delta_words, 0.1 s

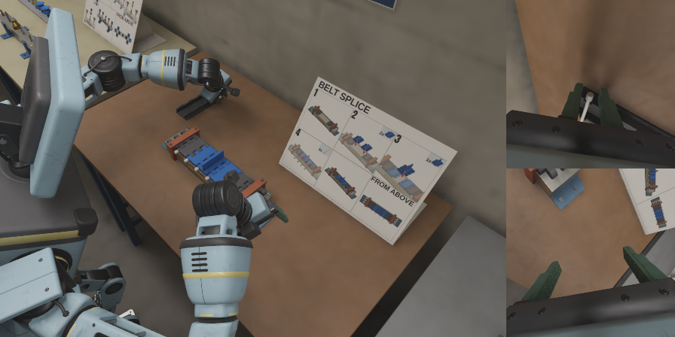R 22 749 448, 44 87 21, 83 -49 28, 100. L -122 881 1094, 11 87 48, -64 43 -64, 26. Base. Camera 1789, 0 76 65, 100 0 0

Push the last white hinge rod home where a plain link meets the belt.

R right 0 L down 1 tipaway 0 close 26 B500500500
